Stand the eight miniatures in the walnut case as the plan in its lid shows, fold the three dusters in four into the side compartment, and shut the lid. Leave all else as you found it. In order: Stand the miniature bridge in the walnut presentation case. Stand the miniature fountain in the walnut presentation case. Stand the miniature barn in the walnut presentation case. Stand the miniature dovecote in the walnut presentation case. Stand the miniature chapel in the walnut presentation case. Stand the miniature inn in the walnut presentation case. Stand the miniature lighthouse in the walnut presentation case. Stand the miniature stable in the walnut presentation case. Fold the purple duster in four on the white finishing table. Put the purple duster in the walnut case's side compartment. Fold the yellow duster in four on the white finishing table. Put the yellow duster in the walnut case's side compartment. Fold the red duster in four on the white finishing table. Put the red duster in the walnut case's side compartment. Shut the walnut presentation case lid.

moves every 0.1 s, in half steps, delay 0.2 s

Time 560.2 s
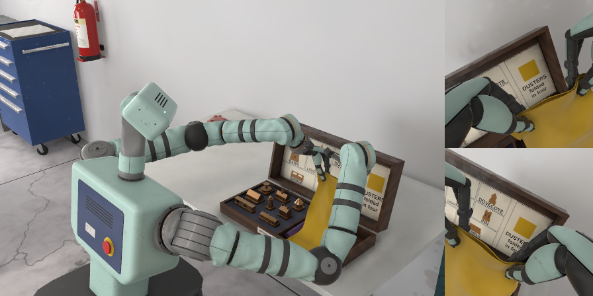C525 R588678562475593528576500565000t512533605i519542606m505543606e553686486 L573678579524593471424500435000t513469606i517458605m507457607e475653603

hold
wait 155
R498500502 L496500502
R500504504 L500504504
R501510506 L501510506
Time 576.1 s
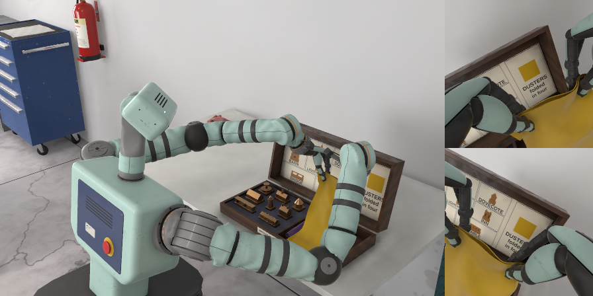C525 R588678562476593529576500565000t512533605i519542606m505543606e553686486 L573678579525593471424500435000t513469606i517458605m507457607e475653603

R503514508 L503516508
R507520511 L505520512
R509524513 L507522513
R509526515 L507526513
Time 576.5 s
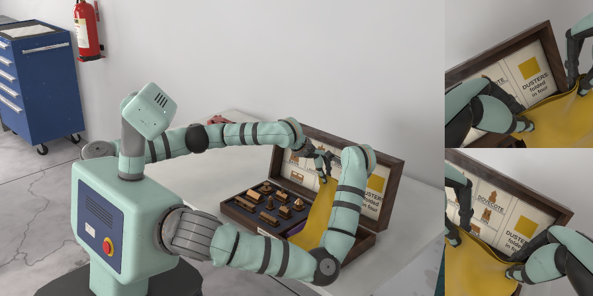C525 R589682564476593528576500565000t512533605i519542606m505543606e552688488 L575682581524593471424500435000t513469606i517458605m507457607e475655602

R507526513 L507526515
R507526513500500498500 L507526515
R507524513 L505526512502500498500
R505526512502500496500 L503528510
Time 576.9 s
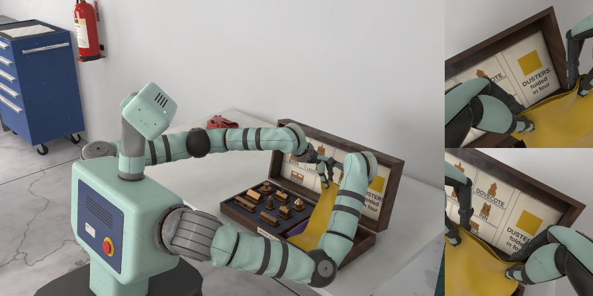C525 R592689567476593528576500565000t512533605i519542606m505543606e551692490 L577689584524593471424500435000t513469606i517458605m507457607e476658601

R505528510 L503528512502500496500
R505528510502500496500e487524515 L503528512502500496500
R505528510502500496500 L503528510502500496500
R501528506505500494500 L499530506505500494500
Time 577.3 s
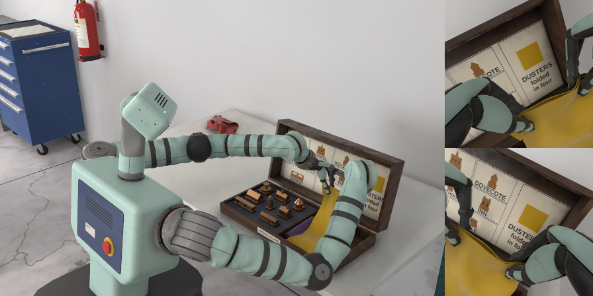C525 R594696570478593530576497565000t512533605i519542606m505543606e549696492 L579696587526593473424502435000t514469606i517458605m507457607e476662600

R496530502507500493500 L494530501507500493500
R486526497507500491500 L484526495507500491500
R479522490509500491500 L477522488507500491500
R475520484509500491500 L473520486507500491500
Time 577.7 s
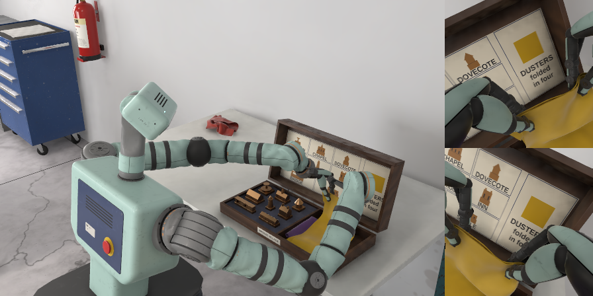C525 R594703570482593533575491565000t512533605i519542606m505543606e545703490 L579703587531592477424509435000t514469606i517458605m507457607e475667603

R474518482507500491500 L473518484507500491500e490512521
R474516482507500493500 L472516479507500493500
R472512481507500495500 L472512479505500494500
R472512479505500494500 L472512479505500494500
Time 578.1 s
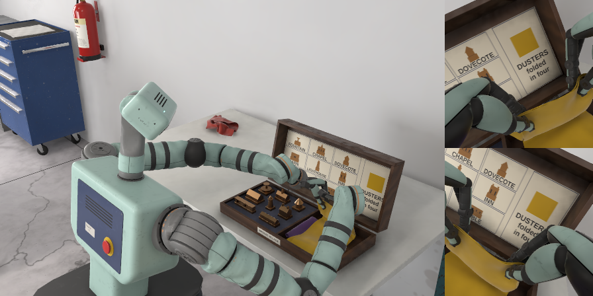C525 R589707567489591539575482564000t512533605i519542606m505543606e540710484 L574707584537591482425518436000t514469606i517458605m507457607e472670609

R472512479505500494500 L472512481504500496500
R472512479504500496500 L472512479504500496500
R472510479504498496500 L472510479505500494500
R474510480503498494500e474524482 L472510479505500494500
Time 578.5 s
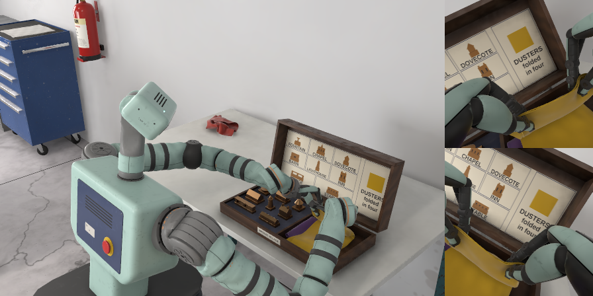C525 R583711562492590543574476563000t512533605i519542606m505543606e534716477 L569711579541590485426523437000t514469606i517458605m507457607e470674612

R474510480505500494500 L472512479504500496500
R472512479504500496500 L472512479504500496500
R472510479502500496500 L472512479502500496500e496512502
R474510480502500496500 L472510477502500496500e498510502
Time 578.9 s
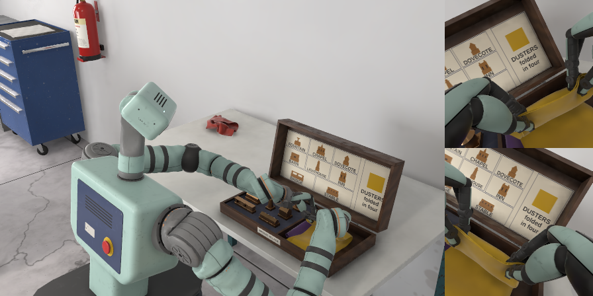C525 R578714558496589545573472562000t512533605i519542606m505543606e528721472 L563714575544589489427528437000t514469606i517458605m507457607e469678613

R474510480504500496500 L474508480504500496500e498512500
R476508482504500496500 L476508482504500496500
R477506484 L477508484502500496500
R481506486502498498500 L481506486
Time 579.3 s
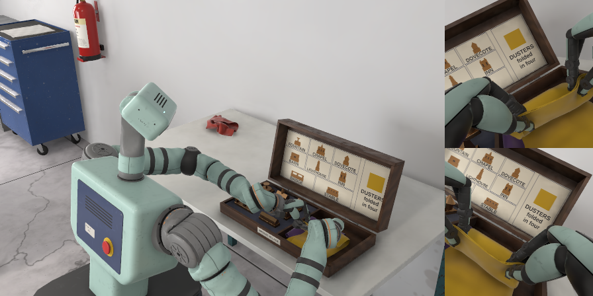C525 R573717553499588548572468561000t512533605i519542606m505543606e521725467 L558716570547588491428532438000t514469606i517458605m507457607e468680613

R485504489 L485504489502500498500
R487502493500500498500 L487502491
R490502495500500498500 L491502493
R492500497
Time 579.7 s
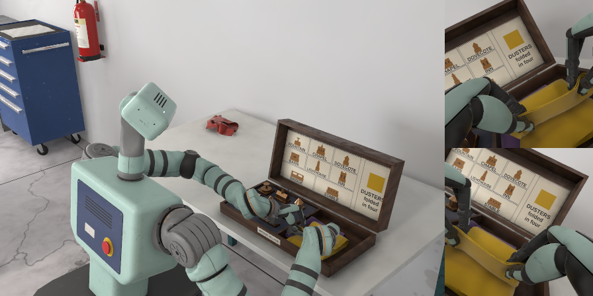C525 R570718551500587549571466561000t512533605i519542606m505543606e518726464 L555718568548587492429534439000t514469606i517458605m507457607e467683613

L496496500
R498496500 L496496500
hold
hold
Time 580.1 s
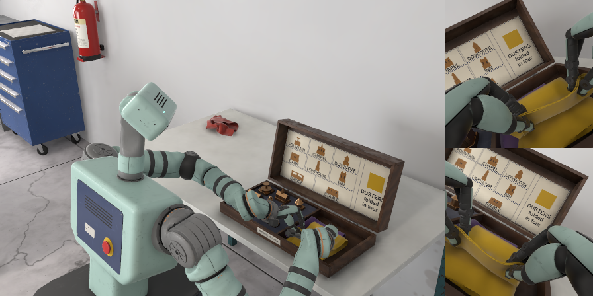C525 R569719550500587549571466561000t512533605i519542606m505543606e517727463 L555719567548587492429534439000t514469606i517458605m507457607e467683613

hold
Rt503522491i497487494m499492496 Lt501475490i499513494
Rt502513495i498494497m499497497 Lt500485494i500506497m497505496
Rt501502499i499503500m499502499 Lt499496497i501496500m496498498
Rt501498499i499506500m500504499 Lt499500498i501493500m497495499
Rt501497499m500504499 Li500495500m498496499
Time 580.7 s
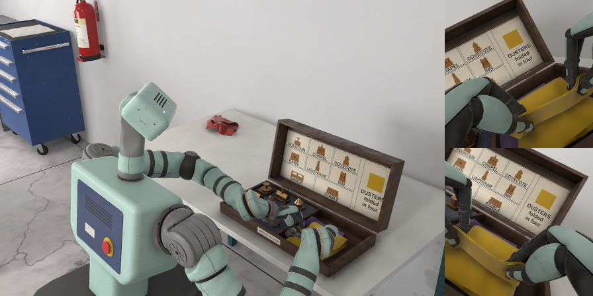C525 R569719550500587549571466561000t511534605i519543606m503545606e517727463 L555719567548587492429534439000t513468606i518457605m505456606e467683613

Ri499504499 Li500496499m499497499
Ri499501500m500501500 Lt500501500i500499500
hold
Rt500496501i500503501m500504501 Lt500504500i500497500m500496500
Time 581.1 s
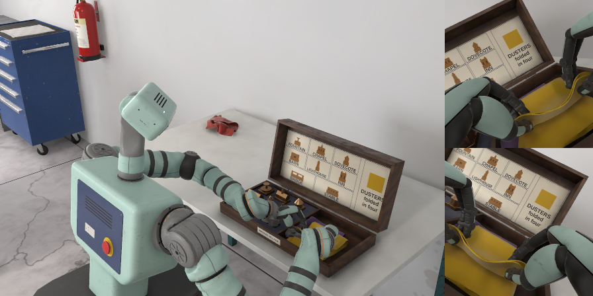C525 R569719550500587549571466561005t512531604i517548605m503548605e517727463 L555719567548587492429534439004t513469604i518451605m503452605e467683613

Ri500503500 Li500497500
R496494500t500494501i501506500m500506501 L498494500t500506500i500495500m500494500
Rt500494500i500506500m500505500 Lt500506500i500495500m500495500
R496492500t500496500i500504500 L496492500t500506500i500495500m500495500
R496490500t500495500i500505500m500505500 L494490497t500506500i500495500m500495500
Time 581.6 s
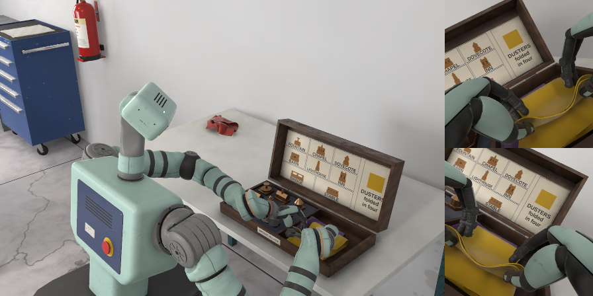C525 R569718550500587549571466561014t512526605i518552605m503553606e517726463 L555718567548587492429534439013t512473604i518448605m503447605e467683613

R494490497i500503500m500503500 L492490497t500505500i500495500m500496500
R491488493t501496500i500504500m500504500 L490488495
R489486491 L489486493
R487484491 L487484491
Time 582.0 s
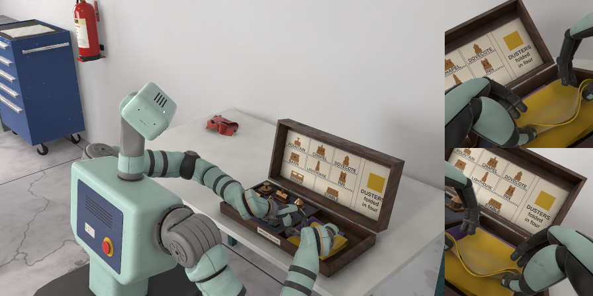C525 R569717550500587549571466561024t512521605i518558606m503558606e517726462 L554717567548587492429534439025t512480604i518442605m503442605e467683613

R489484493 L487486491
R492490497 Le502492500
hold
L498496502
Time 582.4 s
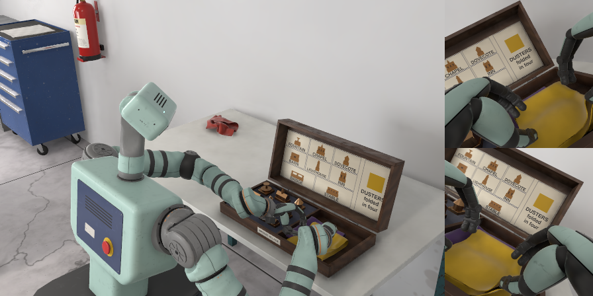C525 R567715548500587549571466561028t513519605i518560606m503560605e518725460 L552715565548587492429534439027t512481604i518440605m503441605e467682613

hold
hold
R494490495498500502500 L492492497
R491484491496500504500 L488486495498500504500
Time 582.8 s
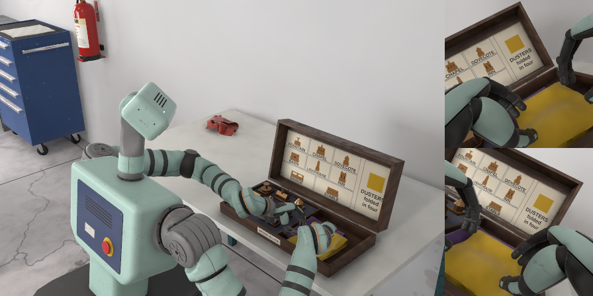C525 R567715548500587549571466561028t513519605i518560606m503560605e517725461 L552714565548587492429534439027t512481604i518440605m503441605e468682613

R487476489493500505500e518484498 L485478493495500508500
R485468489491502507500t500501500i500499500m500499500 L480468494493500509500t501499500i500501500
R487458493485502507500 L480460502497498516500t501495499i500502500
R490452497480502504500i500498500m500498500 L479452510500498520500t500498500i500501500m500501500
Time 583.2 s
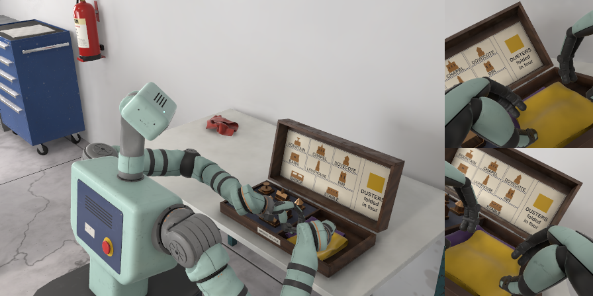C525 R565711546497589546573471562028t513519605i518560606m503560605e521721459 L550711564545589490427529438027t512481604i518440605m503441605e467680614

R492450499478502502500t500501500 L479450514500498522500t500497500
R494450499478502500500t500501500 L478450518502496522500t500493499i499504499m500502500
R498454500480504498500t500502500i500499500m500499500 L478452524504498518500t500501500i500499500m500499500e503456508
R500458502482502498500i500499500 L477458528507498517500t500496499i500503500m500501500
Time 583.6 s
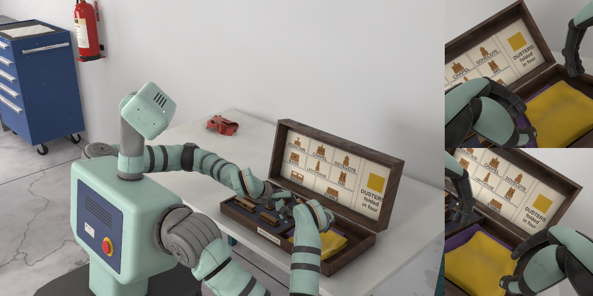C525 R563702545495595532574482564025t513520605i518558606m503558605e536707458 L545702566531594490425518436023t513478604i518442605m503442605e468674615

R502462504486502497500i500499500m500499500e537450515 L479464528507498515500t500503501i500499501m500501501
R504468504488502495500t500501500i500499500e527462516 L481470528505498512500t500499500m501500500
R504474504490500497500m500499500 L486474525505498510500t501493499i500504499m500503500
R502478504492500497500t499501500i500499500 L486478521505498509500t500499500i500501500m500501500
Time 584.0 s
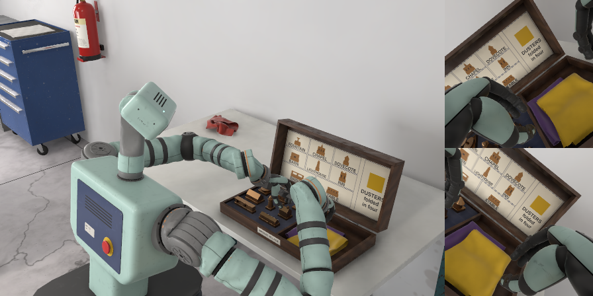C525 R564694545498598520576488564023t513522605i517557605m503557605e544695460 L541694572520598494424512436020t513476604i518443605m503442605e468666618

R500482502494500497500m500499500 L489482515t500496499i500504499m500502500
R498486500496500498500 L491486511502500504500t499505501i500499500
R498492500 Li500499500
hold
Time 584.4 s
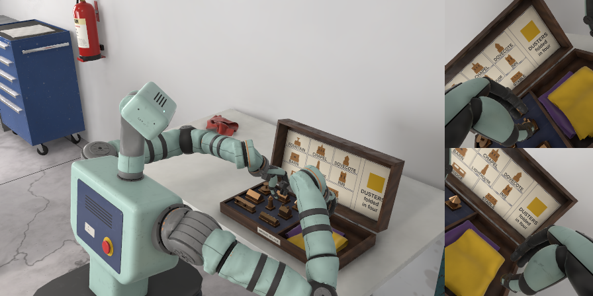C525 R565690545500599514575491565021t513523605i517556605m503556605e547689462 L538690577515599497424509435015t513472603i518446605m503444605e467662620

hold
hold
B500501500
B502506500
B504513500
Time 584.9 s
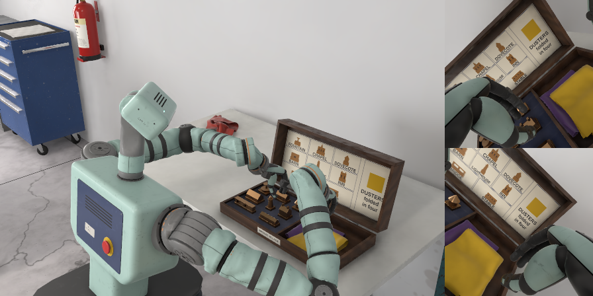C525 R565690545500599514576491565020t512523605i517556605m503556605e547689462 L538690577513599497424509435019t512477604i518444605m504444605e467662620

B505520500
B506526500
B508533500
B510539501
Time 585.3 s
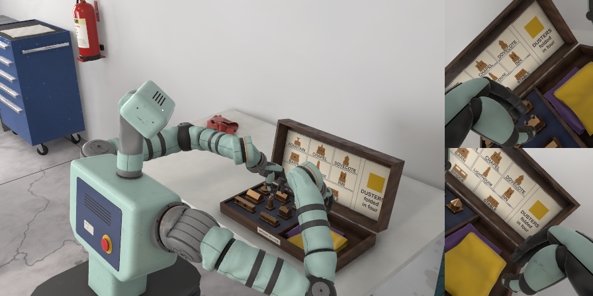C525 R563690551500599514575491565020t512523605i517556605m503556605e543689470 L535690583513599497424509435019t512477604i518444605m504444605e463662628

B512545501
B513549500
B514554500
B515559501
